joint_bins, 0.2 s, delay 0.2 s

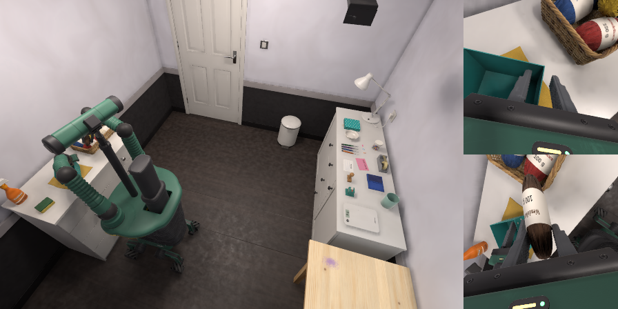R joints 13 -6 1 97 16 71 34, 465 -216 278, 36 19 -91, -68 -62 -39, 42. L joints -8 23 22 96 10 24 -28, 576 -110 139, 45 -46 -77, -71 -70 0, 36. Torso joints 478. Base. Camera -834 633 1447, 17 -64 -75, -97 -26 0

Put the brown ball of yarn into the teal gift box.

127 131 130 125 127 129 140 76 145 107 134 136 145 144 114 176 128 128 128 128
